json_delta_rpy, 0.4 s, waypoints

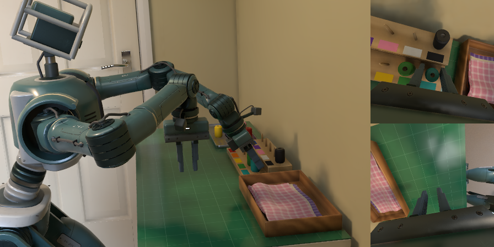R 380 -260 133, 0 0 -100, -100 1 0, 24. L 613 -36 46, 50 0 -87, 1 -100 0, 39. Base. Camera 262 -1543 582, 9 96 -25, 99 -11 -6

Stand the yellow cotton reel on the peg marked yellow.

{"right": {"position": {"x": 0.2, "y": 0.2, "z": 0.0}}, "left": {"position": {"x": 0.2, "y": 0.3, "z": 47.8}}}
